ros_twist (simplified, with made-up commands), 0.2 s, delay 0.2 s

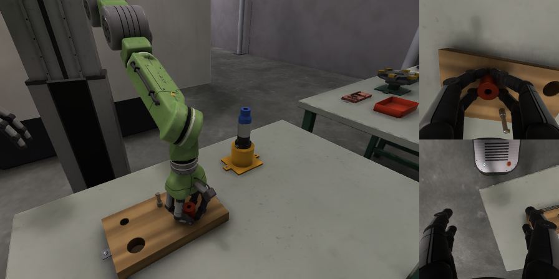R 381 -80 239, 0 0 -100, 0 100 0, 126, tips 18 -74 147, 18 74 147, -18 74 147, -18 -74 147. L 543 332 47, 0 0 -100, 41 -91 0, 4, tips 19 8 145, 18 -12 145, -18 -12 145, -18 9 146. Base. Camera 932 268 497, -82 26 -51, 30 95 -1

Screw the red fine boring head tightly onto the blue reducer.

right_twist: {linear: {x: 0.000, y: 0.000, z: 0.000}, angular: {x: 0.00, y: 0.00, z: 0.00}}
right_gripper: {position: 0.126}
right_thumb: {thumb_x: 0.000, thumb_y: 0.000, thumb_z: 0.000}
right_index: {index_x: 0.000, index_y: 0.000, index_z: 0.000}
right_middle: {middle_x: 0.000, middle_y: 0.000, middle_z: 0.000}
right_ring: {ring_x: 0.000, ring_y: 0.000, ring_z: 0.000}
left_twist: {linear: {x: -0.007, y: 0.005, z: 0.093}, angular: {x: 0.00, y: 0.00, z: 0.00}}
left_gripper: {position: 0.000}
left_thumb: {thumb_x: 0.000, thumb_y: 0.000, thumb_z: 0.000}
left_index: {index_x: 0.000, index_y: 0.000, index_z: 0.000}
left_middle: {middle_x: 0.000, middle_y: 0.000, middle_z: 0.000}
left_ring: {ring_x: 0.000, ring_y: 0.000, ring_z: 0.000}
cmd_vel: {linear: {x: 0.000, y: 0.000}, angular: {z: 0.00}}
